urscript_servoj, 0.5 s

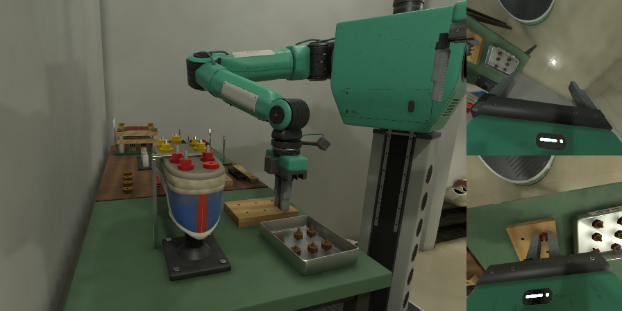R joints 82 30 -106 114 -105 74 -70, 465 -79 34, 0 0 -100, 39 92 0, 15. L joints 116 56 -103 121 106 -90 63, 473 252 295, -1 0 -100, 0 100 0, 110. Torso joints 640. Camera 1001 299 286, -68 -70 -21, -72 69 4
servoj([1.4378, 0.5255, -1.8555, 1.9908, -1.8342, 1.3002, -1.2232]) # right
rq_move(220) # right
servoj([2.0187, 0.9860, -1.7988, 2.1156, 1.8576, -1.5759, 1.1019]) # left
rq_move(0) # left
set_torso([0.640])

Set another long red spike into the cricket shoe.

servoj([1.4636, 0.5278, -1.8400, 2.0046, -1.8031, 1.3189, -1.2486]) # right
rq_move(255) # right
